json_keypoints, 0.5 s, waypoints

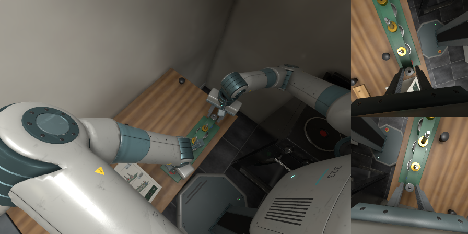R 423 -198 125, 0 0 -100, 97 23 0, 40. L 389 99 125, 0 0 -100, -100 9 1, 40. Base. Camera 333 210 876, 26 -33 -91, -70 -72 6
{"right": {"points": [423.2, -197.9, 244.8, 393.7, -204.7, 124.8, 452.0, -190.7, 124.7]}, "left": {"points": [389.1, 98.9, 244.5, 358.7, 101.9, 124.7, 418.4, 96.7, 124.4]}, "base": [0.0, 0.0, 0.000]}

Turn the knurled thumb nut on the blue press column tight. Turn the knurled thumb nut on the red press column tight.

{"right": {"points": [423.1, -197.4, 244.9, 419.0, -226.9, 124.9, 427.4, -167.6, 125.0]}, "left": {"points": [390.1, 102.9, 244.3, 376.5, 75.7, 124.4, 403.3, 129.3, 124.2]}, "base": [0.0, 0.4, 0.000]}
